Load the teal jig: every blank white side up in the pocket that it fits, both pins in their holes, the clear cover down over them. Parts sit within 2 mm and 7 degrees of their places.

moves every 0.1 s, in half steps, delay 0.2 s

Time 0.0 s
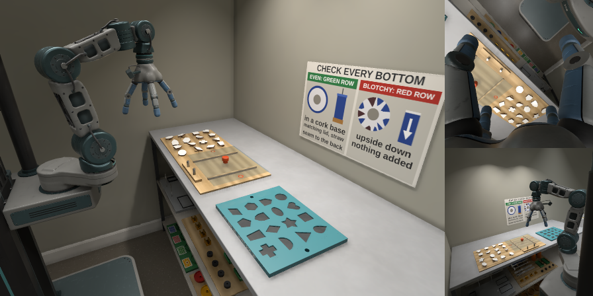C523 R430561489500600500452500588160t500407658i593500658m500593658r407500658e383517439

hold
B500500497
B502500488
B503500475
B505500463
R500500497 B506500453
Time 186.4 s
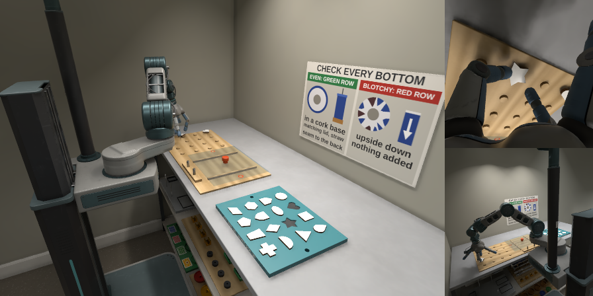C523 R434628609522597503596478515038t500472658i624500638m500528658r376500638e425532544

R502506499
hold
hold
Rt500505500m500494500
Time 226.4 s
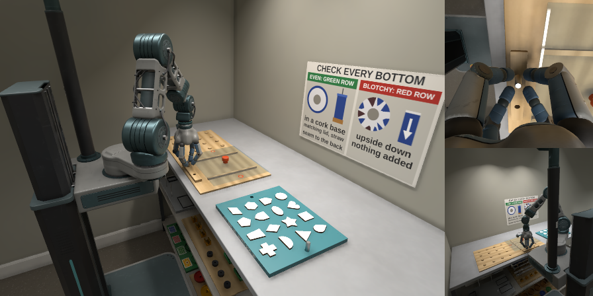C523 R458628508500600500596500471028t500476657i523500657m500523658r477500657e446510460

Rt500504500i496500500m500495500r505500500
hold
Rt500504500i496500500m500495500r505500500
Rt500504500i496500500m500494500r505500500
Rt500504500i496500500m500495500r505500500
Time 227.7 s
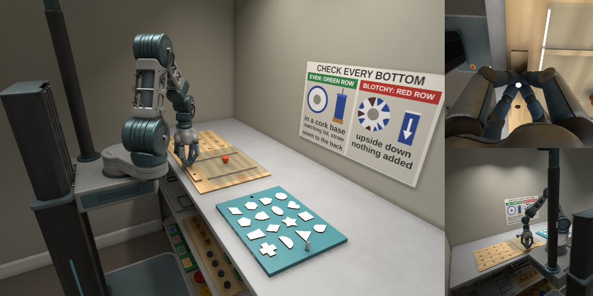C523 R458628507500600500596500471008t500485657i514500657m500512658r487500658e446510460

R500482500m500486492
R500472500i489500494
R501468502
R500474500
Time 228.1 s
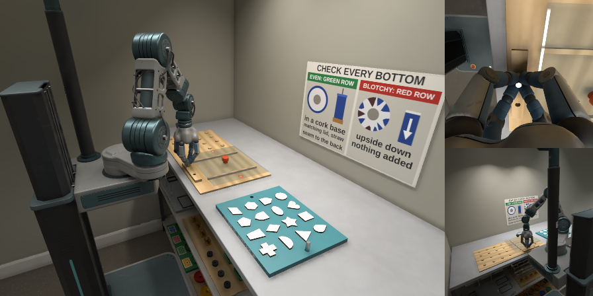C523 R458625507500600500596500471007t500486657i514500657m500512658r488500657e446509458

hold
hold
R501500502
hold
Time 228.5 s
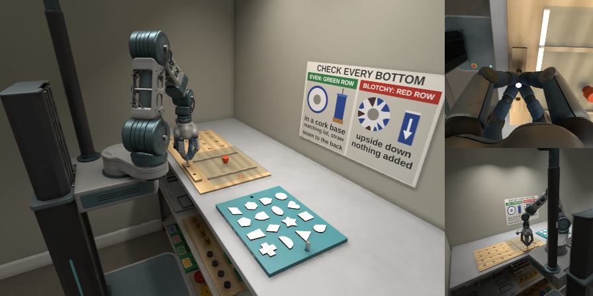C523 R458622507500600500596500471007t500486657i513500657m500512658r488500657e445508456

R500498500
R500490500
R506480498
R522464490
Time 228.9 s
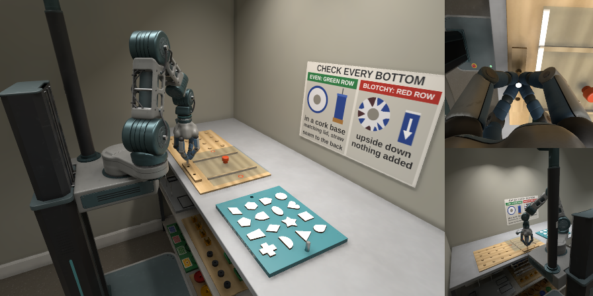C523 R458621508500600500596500471007t500486657i513500657m500512658r488500657e445508455

R547454478
R578462460
R607478445t500509496i487500493m500485492r514500492
R617490429t500510495i485500491m500483490r516500490
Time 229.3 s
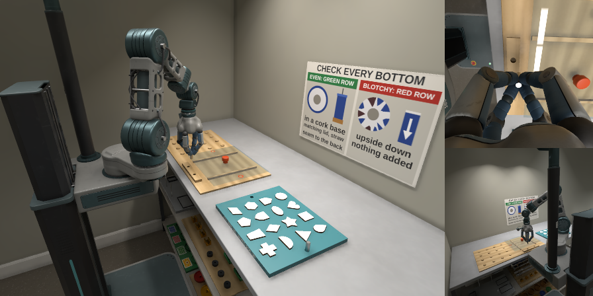C523 R468613503500600500596500471007t500486657i513500657m500512658r488500657e445506448

R613498414t500511494i483500490m500481489r518500489
R603502402
R596504393
R589510388
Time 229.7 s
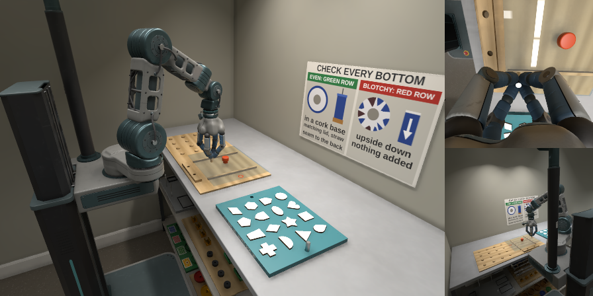C523 R494612483500600500596501471006t500486657i513500657m500512658r488500657e449507444

R586518387
R586530396e547524478
R587538407e555532479
R575542424
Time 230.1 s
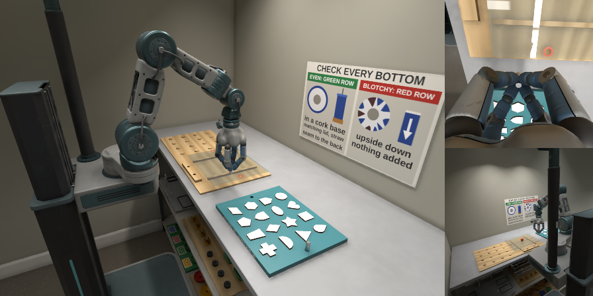C523 R513617460499600500596501471006t500486656i513500657m500512658r488500657e456510438

R560540444
R539530466
R522516483
R509506495t500509496i486499493m500484491r515499492
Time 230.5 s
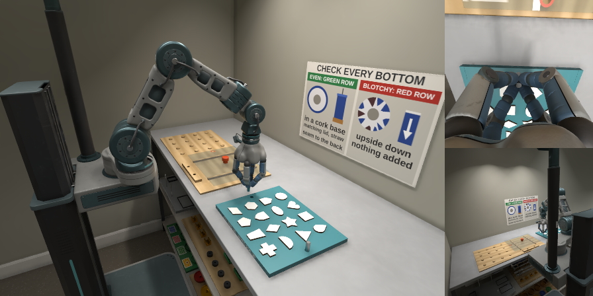C523 R524623450499600500596501471006t500486656i513500657m500512658r488500657e467516436

R503502500t500507497i489499494m500487493r512499494
hold
hold
Rr513499493
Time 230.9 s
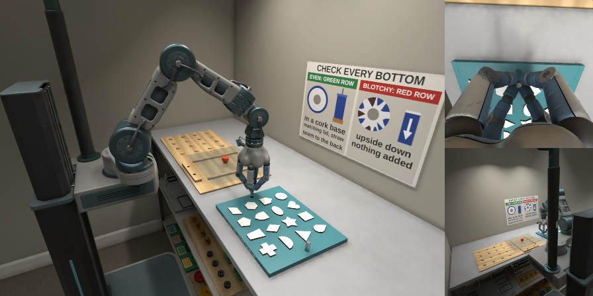C523 R525624449500600500596500471007t500486657i513500657m500512658r488500657e468516436

hold
R497500500
hold
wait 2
R501504502
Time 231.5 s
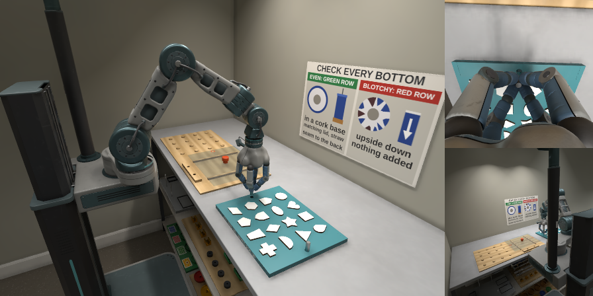C523 R525624449500600500596500471007t500486657i513500657m500512658r488500657e468516436

R501508502
R501512502
R500512500
R500512500
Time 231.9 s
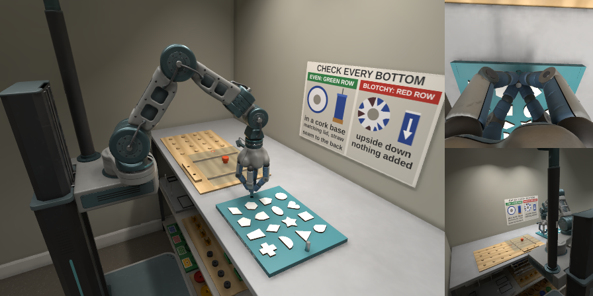C523 R525626449500600500596500471007t500486657i513500657m500512658r488500657e469517436

R500510500
R500506500
hold
hold
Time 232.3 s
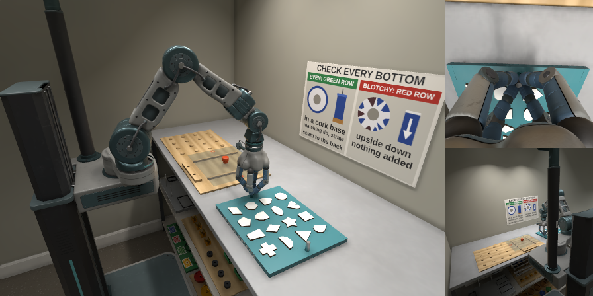C523 R525628449500600500596500471007t500486657i513500657m500512658r488500657e470518436

R500504500
R500508500
R500508500
R500506500t500506497i492499496m500490495r510499495
Rt500502499i497500498m500497498r503500498
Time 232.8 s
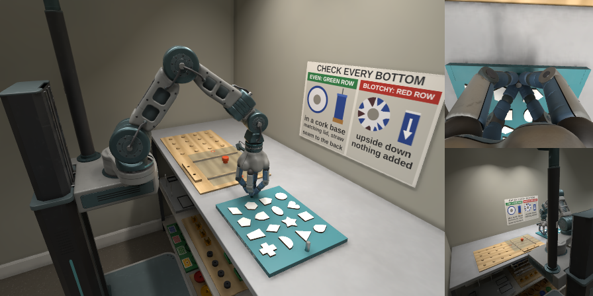C523 R525629449500600500596500471007t500486657i513500657m500512658r488500657e471518436

Rt500499500i501500500m500501500r499500500
Rt500497500i503500500m500503500r497500500
Rt500495500i505500500m500505500r495500500
Rt500492500i507500500m500510499r491500499
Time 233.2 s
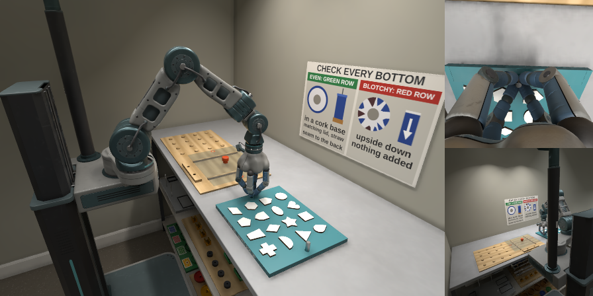C523 R525630449500600500596500471010t500485657i515500657m500513658r486500658e471518436

Rt500495500i505500500m500507499r493500499
Rt500498500r496500500
R500498500m500501500
R500490500
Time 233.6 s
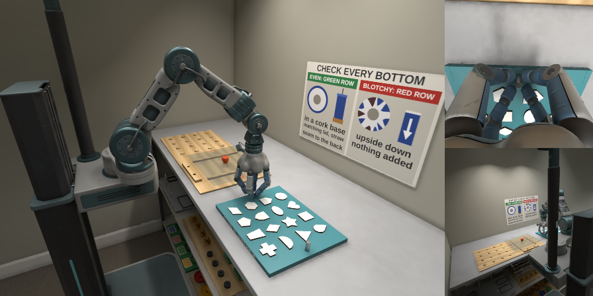C523 R525630449500600500596500471024t500478657i521500657m500521657r478500657e471518436

R500478500
R499452506500494500500
R495430517500486500500t500493500i507500500m500507500r494500500
R480430555500468500500t500486500i514500500m500514500r486500500
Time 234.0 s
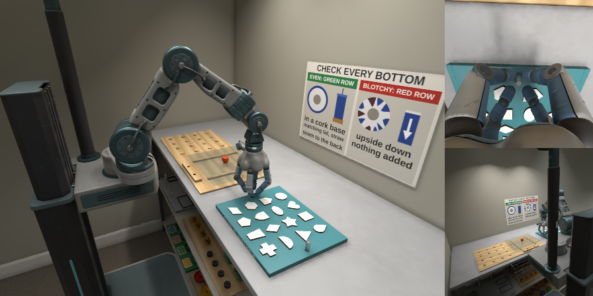C523 R525626449500600500596500472024t500478657i521500657m500522657r478500657e468516436

R464448596498448501500r487500500
R455472626498430501500
R451490637500418503500
R449500638501410502500
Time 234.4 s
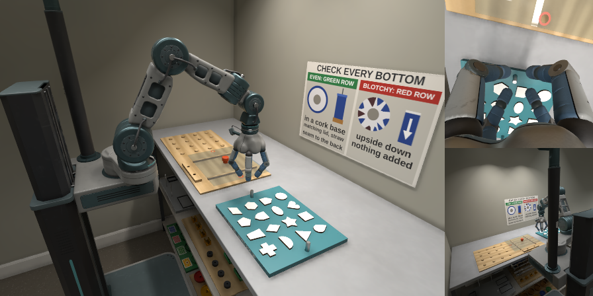C523 R520613463501600500600499500049t500466657i533500657m500533657r466500657e461511442

R449506638501408502500e502510557
R449512635500408500500
R452516628500412500500
R461520611501422502500
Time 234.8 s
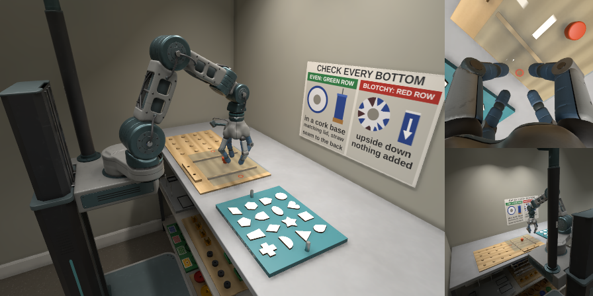C523 R509614492500600499579501561052t500464657i535500657m500536657r464500657e461513454

R469520586501438502500
R480514555503460500500
R488508530502478499500
R496504514500490500500
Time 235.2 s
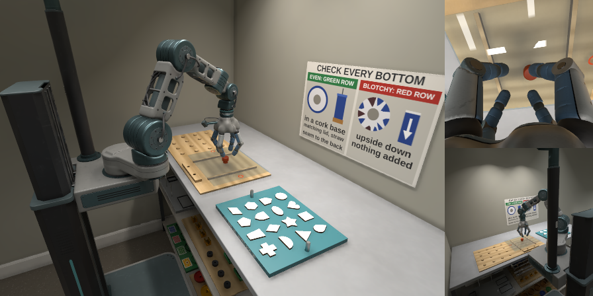C523 R501618513500600499538501592052t500464657i535500657m500536657r464500657e463515466

hold
hold
hold
hold
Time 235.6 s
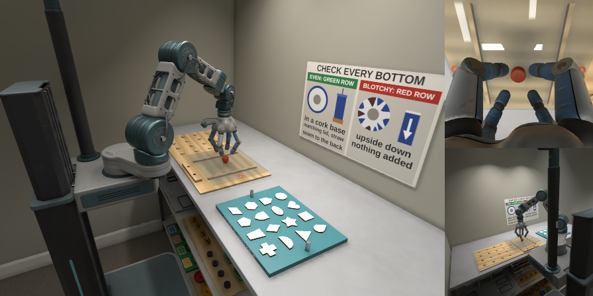C523 R500619516500600499532501595052t500464657i535500657m500536657r464500657e464515467

hold
R502514499t500501500i498500500m500497499r503500499
R502528499502502499500t500507498i488500496m500488496r513500496
R502536499t500501499i497500499m500497499r503500499
R502532499t500508498i488500496m500488496r513500496
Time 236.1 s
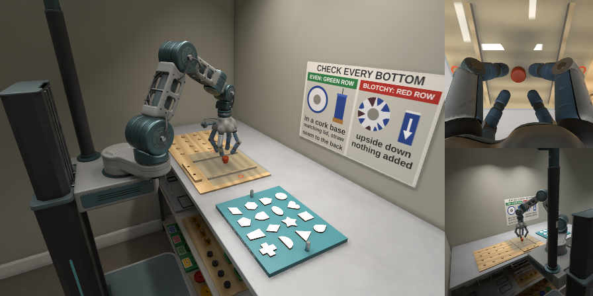C523 R500620516500600500532501595050t500465657i534500657m500534657r466500657e464516468

R502526499t500500501i503500502m500503502r497500502
R502518499t500504499i494500498m500494498r506500498
R500510500t500496502i505500503m500505503r495500503
R500506500t500498501i504500502m500504502r495500502
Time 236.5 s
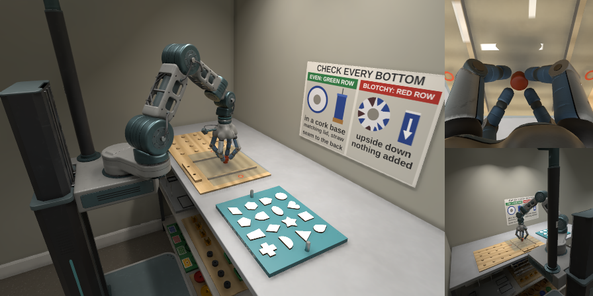C523 R500627516500600500533500595038t500470656i527500655m500527655r473500656e466518470

hold
hold
Rt500504500i496500500m500496500r504500500
hold
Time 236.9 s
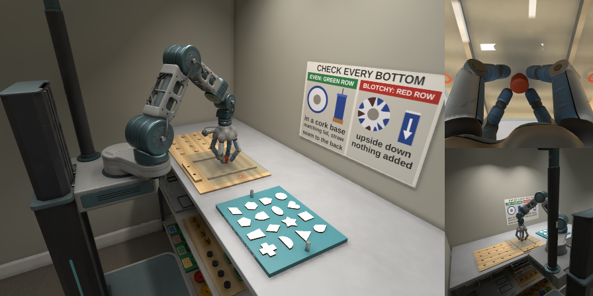C523 R500628516500600500533500595043t500468657i531500657m500531657r469500657e466518470

hold
Rt500504500i496500500m500496500r505500500
Ri496500500m500496500r504500500
Rt500504500i496500500m500496500r504500500
Rt500504500i496500500m500501500r504500500
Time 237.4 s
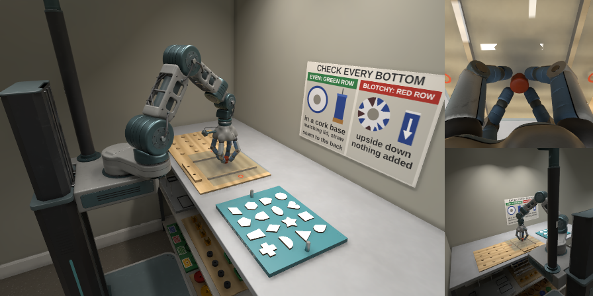C523 R500628516500600500533500595033t500474657i525500657m500526657r475500657e466518470

Rt500504500i501500500m500501500r499500500
Rt500504500i501500500r499500500
Rt500502499i494500498m500494498r506500498
Rt500509495i482500492m500483492r518500492
Rt500515491i473500485m500472485r528500485
Rt500517490i471500483m500471483r529500483
Rt500516491m500472484
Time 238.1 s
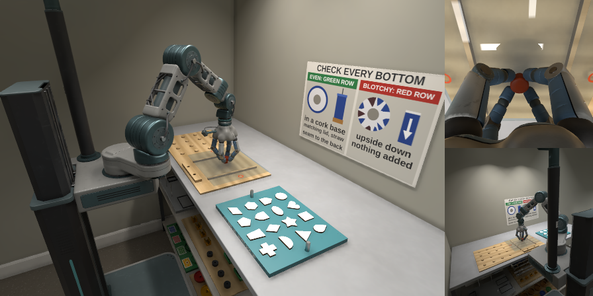C523 R500628516500600500533500595024t500480656i521500657m500523656r478500657e466518470

Ri472500484
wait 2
R500490500
R502478499
R504458489
R510442474
R524446440
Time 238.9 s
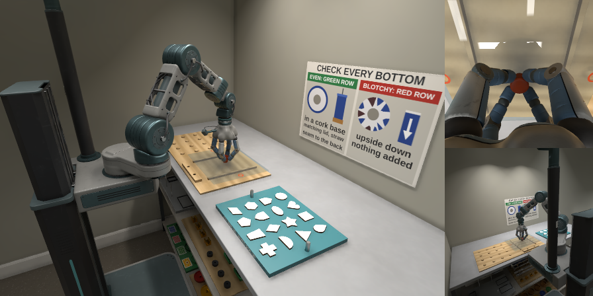C523 R500625516500600500533500595024t500480656i521500657m500523657r478500657e465516468

R537462406
R546482384
R547492380e493498434
R546496381
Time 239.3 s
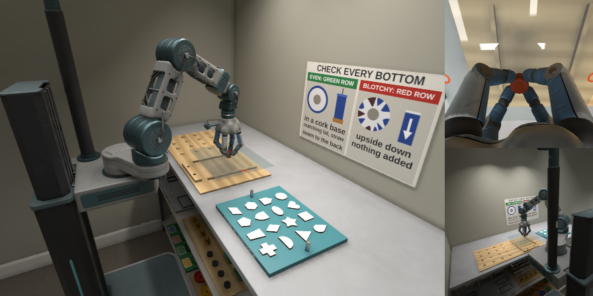C523 R508616498500600500533500595024t500480656i521500657m500523657r478500657e463512456

R546498378
R547498380
R549500382
R547500380
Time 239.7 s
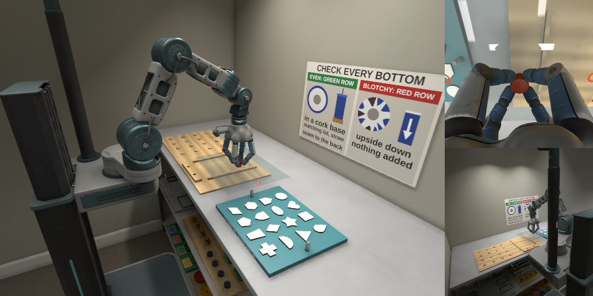C523 R518616473500600501532500595024t500480656i521500657m500523657r478500657e463513444

R547502380
R547504380
R547506380e525524452
R546508384e525528452
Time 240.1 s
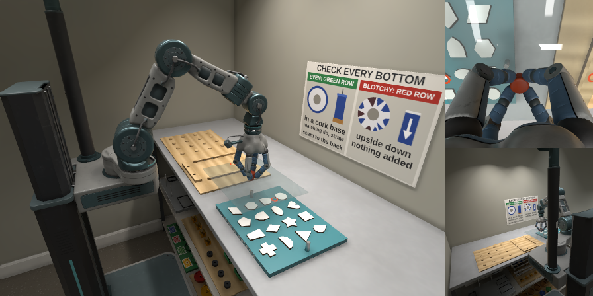C523 R527616450500600501532500595024t500480656i521500657m500523656r479500657e467515434

R542510387t500515492m500472484r529500483
R537510406
R530510425
R520506451
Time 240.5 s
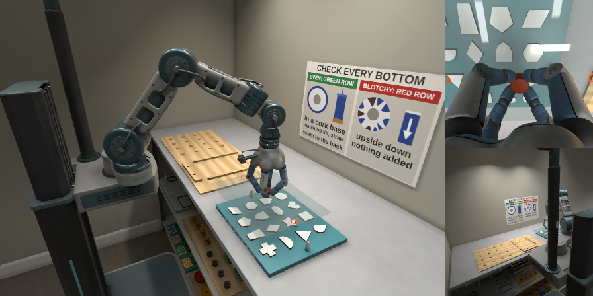C523 R536618426500600501533500595024t500480656i521500657m500523656r479500657e473521425

R512504473
R505500491
hold
hold
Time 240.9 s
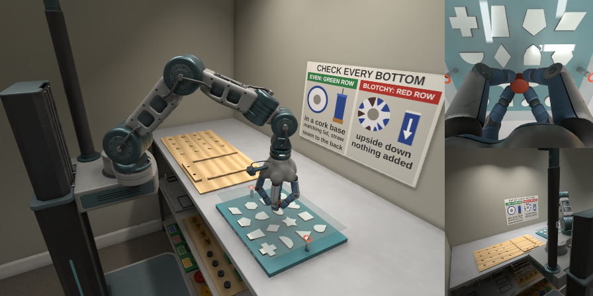C523 R540620417500600500533500595024t500480656i521500657m500523656r479500657e476523422

hold
R500502503
R501504502
R501508502
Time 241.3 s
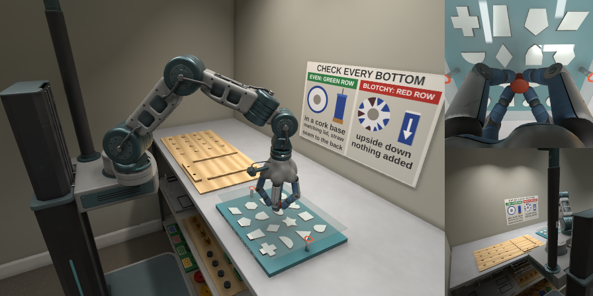C523 R540620417500600500533500595024t500480656i521500657m500523656r479500657e476523422

R500512500
R498516501
R498518501
R500520500
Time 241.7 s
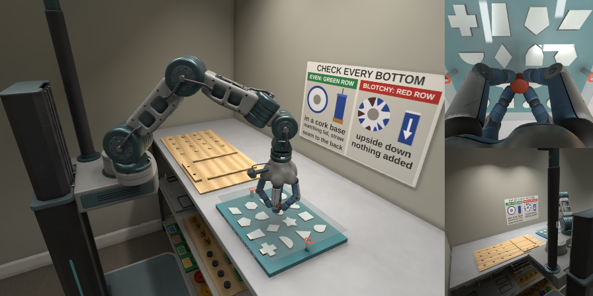C523 R540623417500600500533500595024t500480656i521500657m500523656r479500657e477524422

R500520500
R500516500
R500508500502500499500t500514493i472500483
R500502500
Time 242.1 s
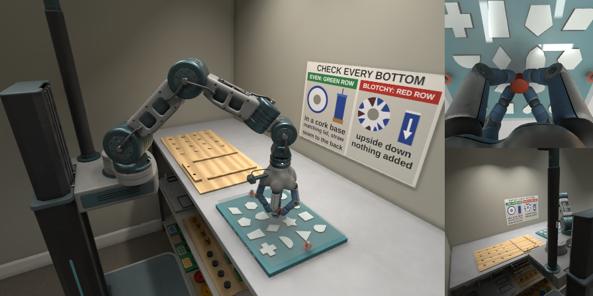C523 R540627417500600500533500595024t500480656i521500657m500523656r479500657e478526422

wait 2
R498500501t500507497i485500493m500485493r515500493
Rt500501500i500500501m500501500r501500500
Rt500498500i502500500m500502500r498500500
Rt500496500i504500500m500504500r496500500
Rt500491500i509500499m500508500r491500499
